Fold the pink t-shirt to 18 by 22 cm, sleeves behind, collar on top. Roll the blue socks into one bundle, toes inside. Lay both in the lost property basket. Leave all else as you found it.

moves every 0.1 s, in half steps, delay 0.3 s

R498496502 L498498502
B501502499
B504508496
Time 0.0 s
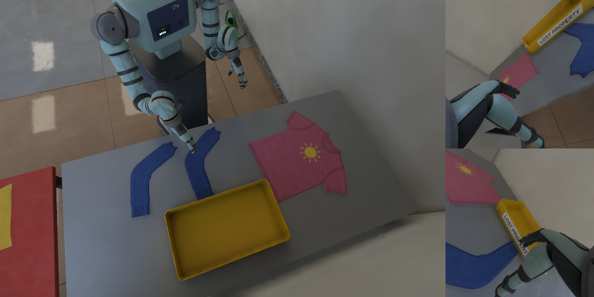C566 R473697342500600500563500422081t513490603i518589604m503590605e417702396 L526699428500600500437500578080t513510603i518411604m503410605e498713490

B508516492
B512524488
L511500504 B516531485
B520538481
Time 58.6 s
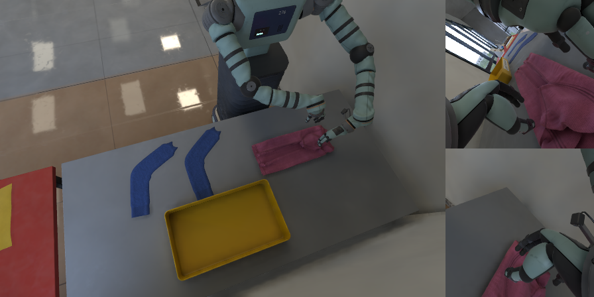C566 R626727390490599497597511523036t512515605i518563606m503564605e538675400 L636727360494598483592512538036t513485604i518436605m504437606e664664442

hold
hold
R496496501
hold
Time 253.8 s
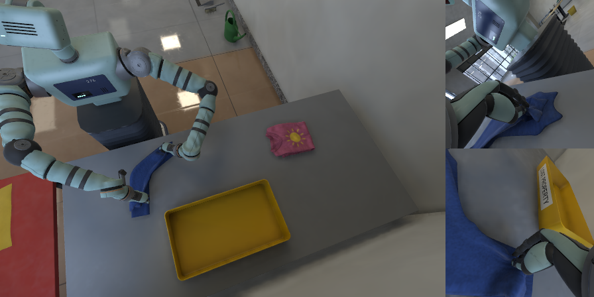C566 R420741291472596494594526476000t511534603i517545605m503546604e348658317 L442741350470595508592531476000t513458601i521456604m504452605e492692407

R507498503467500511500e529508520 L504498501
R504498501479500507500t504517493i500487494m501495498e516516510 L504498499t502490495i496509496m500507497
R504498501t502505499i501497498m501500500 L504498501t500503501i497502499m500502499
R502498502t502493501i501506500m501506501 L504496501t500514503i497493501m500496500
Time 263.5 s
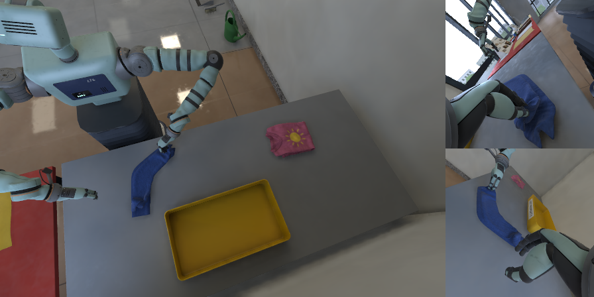C566 R374716290500600500600500497034t512516604i518562605m504563605e285649312 L439737351494600494569508572000t513465605i518455606m503456607e497669426

hold
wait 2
L500500500
hold
hold
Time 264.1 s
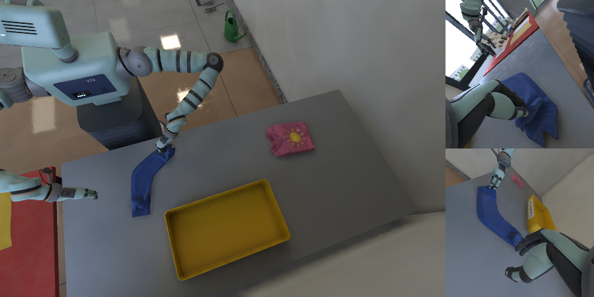C566 R374716290500600500600500497034t512516604i518562605m504563605e285649313 L439737351496600497569505572000t513465605i518455606m503456607e497669425

hold
hold
L491496495512500488500
L486496490523500476500
L486496486526500472500
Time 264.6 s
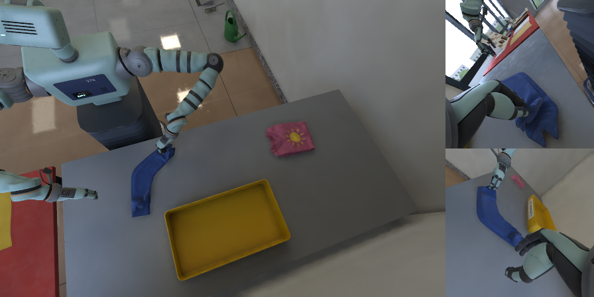C566 R374716290500600500600500497034t512516604i518562605m504563605e285649312 L440737351496600497569505572000t513465605i518455606m503456607e497670425

R498498500 L486496486528500473500
L486496488528500473500
L489498492526500474500
L489500494524500474500
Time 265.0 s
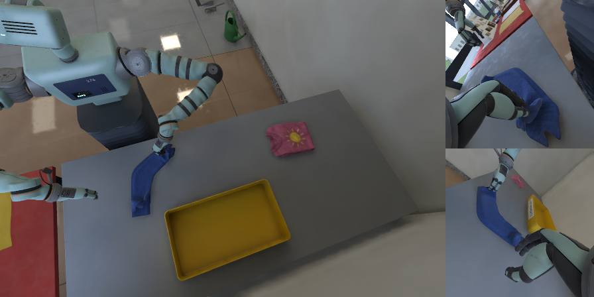C566 R374716289500600500600500497034t512516604i518562605m504563605e285649312 L438737349515598516567478571000t513465605i518455606m503457607e496675410

L489500492523500476500
L491504491521500479500
L491508493521500481500
L491508493521500481500
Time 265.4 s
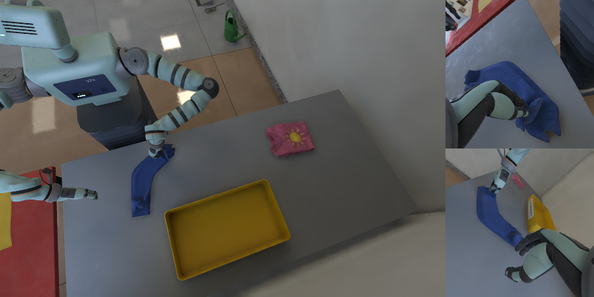C566 R374716290500600500600500497034t512516604i518562605m504563605e285649313 L436737347532588534561453564000t513465605i518455606m503457607e492676393

L493506495521500479500
L493506497521500479500
L495504497519500481500i498515494
L498498498510502488500t501487495i499511496m501505497
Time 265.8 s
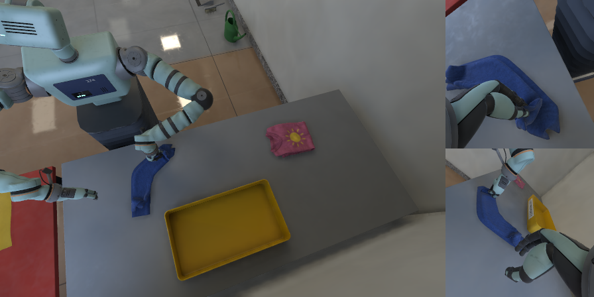C566 R374716289500600500600500497034t512516604i518562605m504563605e285649313 L435739346545576548552434555000t513465605i518455606m503457607e485676380

L498494502504502497500t501494498i500506498m501502498
L501492504t501505499i501496499m500494498
L501490504t500500499i500500499m500499499
L501488504t500506499i499495499m500494499
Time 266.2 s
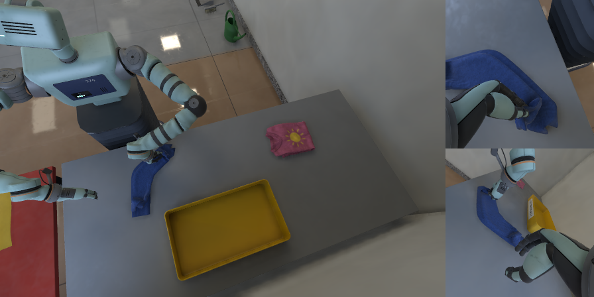C566 R374716289501600500600499497034t512516604i518562605m504563605e285649313 L434739345552566554546425548000t513465605i518455606m503457606e481674373

L500488502t500503499i499498499m500498500
L495488497498498502500t500508500i500493500m500493500
L491488491495498505500t500503500i500497500m500498500
L488488490495500505500t500507500i500493500m500493500
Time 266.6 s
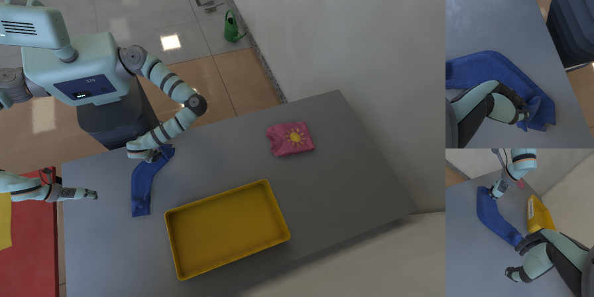C566 R374716290501600500600499497034t512516604i518562605m504563605e285649313 L434737345552567554546425548004t513469604i518452605m503452605e481673374

L489488492493500505500t500503500i500497500m500497500
L494482499486500512500t500508500i500492500m500492500
L503476506479500519500t500503500i500497500m500498500
L508470511475500524500t500507500i500493500m500493500
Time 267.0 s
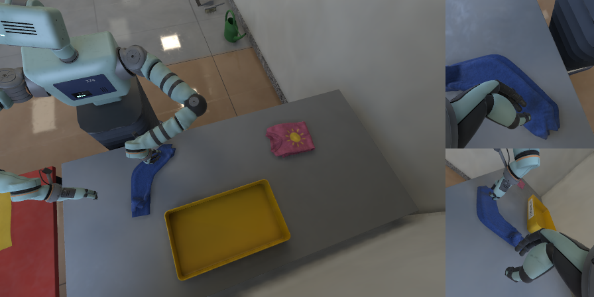C566 R374716290501600500600499497034t512516604i518562605m504563605e285649313 L432735343549570552548428550014t513474604i518447605m503447605e481673373

L510468513475500524500t500503500i500498500m500498500
L510474513475500524500t500508500i500493500m500493500
L510482513475500524500t500503500i500498500m500498500
L510488513477500524500t500507500i500493500m500493500
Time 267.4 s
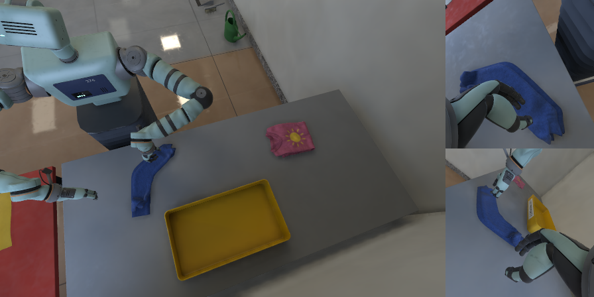C566 R374716290501600500600499497034t512516604i518562605m504563605e285649313 L433731344538584540558445561026t513480604i518441605m503441605e487672382

L512494514477500522500t500502500i500498500m500498500
L512498514477500522500t500507500i500493500m500493500
L513498516479500521500t500502500i500498500m500498500
L513500518479500521500t500507500i500493500m500493500
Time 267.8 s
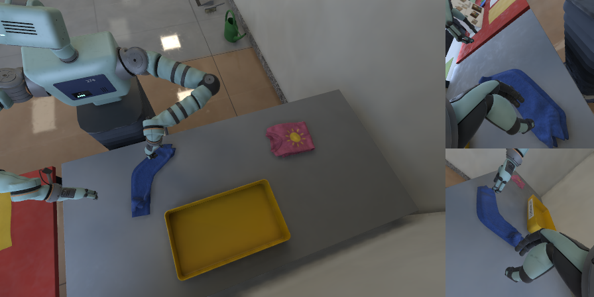C566 R374716290501600500600499497034t512516604i518562605m504563605e285649313 L435728346520596521566471569039t512486604i518435605m503435605e495672402

L513502518479500521500t500502500i500499500m500498500
L515502518479500521500t500507500i500494500m500493500
L515504518477500522500t500502500i500499500m500499500
L515508520477500522500t501507500i500493500m500494500
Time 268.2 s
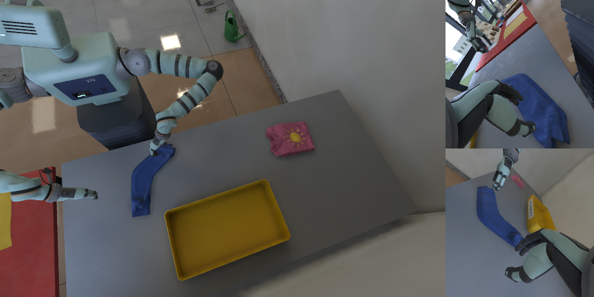C566 R374716290501600500600499497034t512516604i518562605m504563605e285649313 L437729349504600505569494572049t512491604i518430605m503430605e497669418

L516510522479500521500t501502500i500498500m500499500
L516514522479500521500t500507500i500493500m500493500
L517514518479500519500t500508500i500492500m500492500
L514508510485498510500
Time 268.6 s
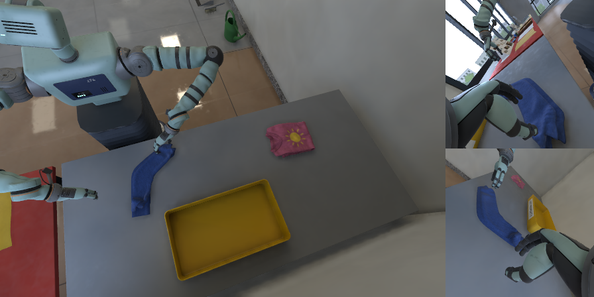C566 R374716290501600500600499497034t512516604i518562605m504563605e285649312 L441731353487598488568517571058t513496604i518425605m503425605e497662431

L505502505
hold
hold
L504508510496502503500t500497500i500503500m500502500
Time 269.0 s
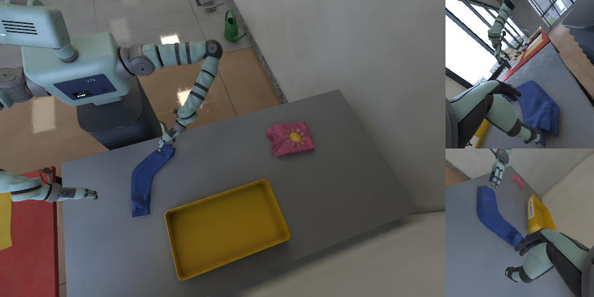C566 R374716290500600500600500497034t512516604i518562605m504563605e285650312 L443733354479595478565531569073t513504604i518417605m503418605e496664437

L511520517491500507500t500495501i500503501m500501500
L511522519489500510500t500498500i500502500m500502500
L510518515489500510500t500495500i500505500m500505500
L508516511489500508500t500497500i500503500
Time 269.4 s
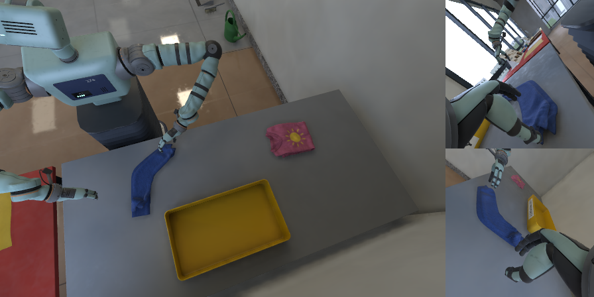C566 R374716289501600500600499497034t512516604i518562605m504563605e285649312 L444735356476594475565534568070t513502605i518419605m503419605e495669441

L503516508491500507500t500496500i500504500m500505500
L498514502495500505500t500496500i500504500m500504500
L496512499i500502500m500501500
L495508497t500499500m500502500
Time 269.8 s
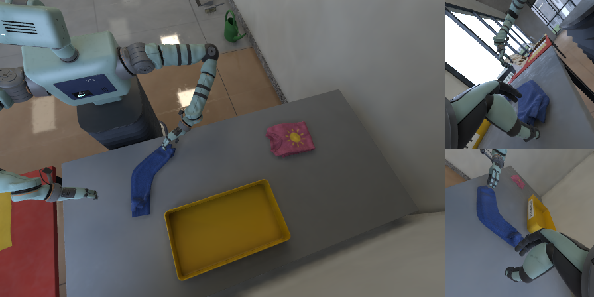C566 R374716290500600500600500497034t512516604i518562605m504563605e285649312 L446739358470590469562543565063t513498605i518423606m503423605e492678448

L493506497t500499500i500501500
L493504497498500502500t500494500i500505500m500503500
L493506497497500505500t500490500i500507500m500504500
L493506495495500505500t501485499i500510499m500506499
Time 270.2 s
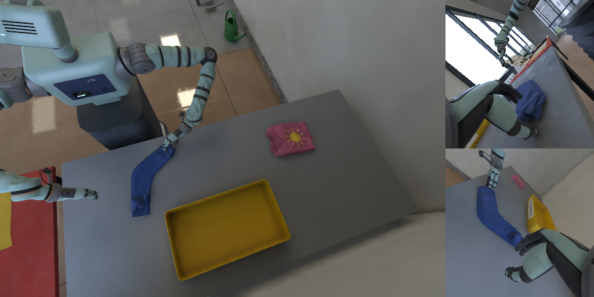C566 R374716290500600500600500497034t512516604i518562605m504563605e286649312 L445742357469589468562545565057t513495605i518425606m503426605e491684449

L493504495495500505500i500509499m500507499
L493500495494500503500t501488498i500510499m500509499
L493498497494498503500i500508499m500508499
L494498499497500505500t500491498i500508499m500508500
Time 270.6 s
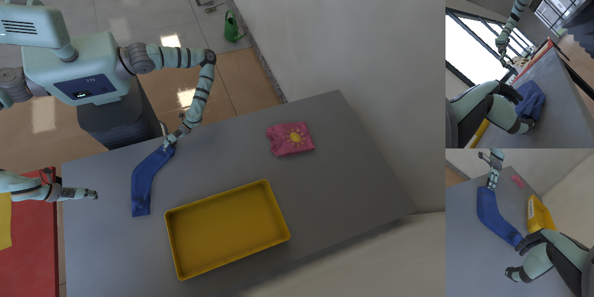C566 R374716290500600500600500497034t512516604i518562605m504563605e286650312 L444743356466587465560549563035t513482604i518435605m503432605e489689450

L496498499497500505500t499503501i500501501m500502501
L495498497496500503500i500500501m500503501
L495500497496500503500t499503502m500499501
L496500499t500494499i500504499m500502499
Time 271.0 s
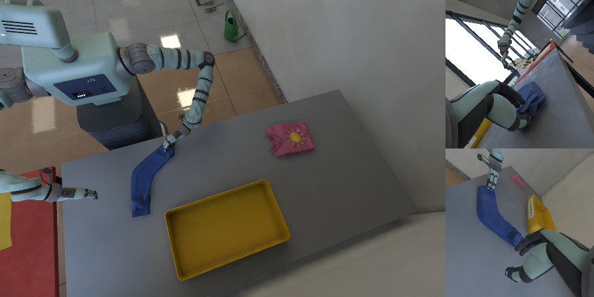C566 R374716290500600500600500497034t512516604i518562605m504563605e285649312 L443744355464585463559552562018t514473603i518444604m503440604e487692451

L496498499498500502500t500498500i500504500m500504500
L496498499t500498500
L496498499498500500500t500499501i500502501m500504501
Li500504500m500504500
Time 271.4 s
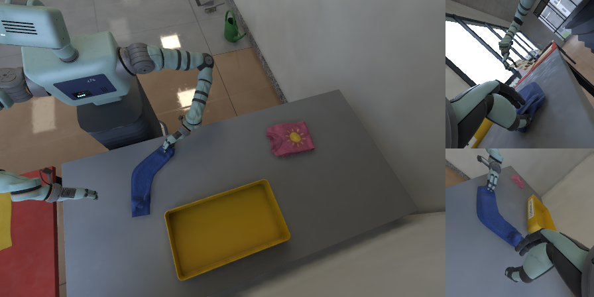C566 R374716290500600500600500497034t512516604i518562605m504563605e285649312 L442744354462584461558554561017t513473603i518445605m503442605e486695451

L496496501502500498500t500498500i500505500m500505500
L496494499504500497500t500496500i500505500m500505500
L496492499504500497500i500505500m500505500
L496494501503500495500t500496500i500505500m500505500
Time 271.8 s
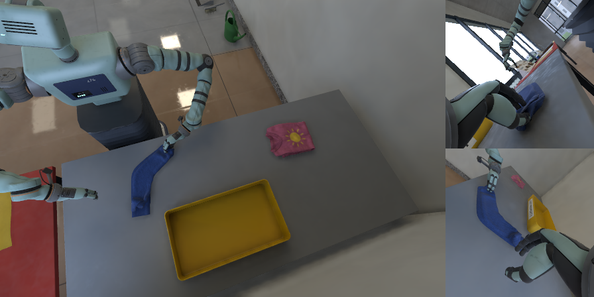C566 R374716290500600500600500497034t512516604i518562605m504563605e285649312 L442744354462584461558554561012t513473604i518449605m503447605e487695450

L498494500t500496500i500505500m500505500
Lt500496500i500506500m500505500
Lt500496500i500506499m500505500
L498498502t500494500i500507498m500506500
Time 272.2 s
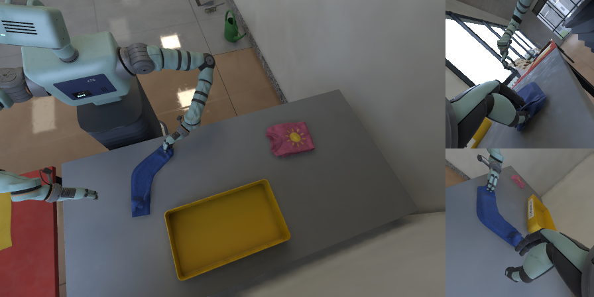C566 R374716290500600500600500497034t512516604i518562605m504563605e286649312 L441743353464586463559551562003t513469604i518454606m503453605e488692448

Lm500506500
Lt500495499i499503499m500503499
Lt501487496i499508497m501505497
Lt502480493i498512495m501507496
